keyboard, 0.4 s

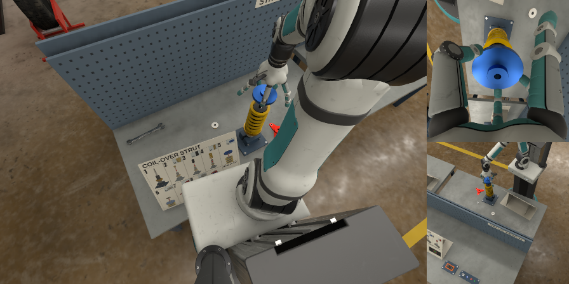R 203 590 505, -1 100 0, 29 0 96, 89, tips 0 -53 147, 95 -31 143, 31 43 147, -30 42 147, -90 -29 144. Base. Head -19 64. Camera 982, 0 90 44, 100 0 0

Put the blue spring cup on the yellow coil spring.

> a1 f20 s2 l1 x14
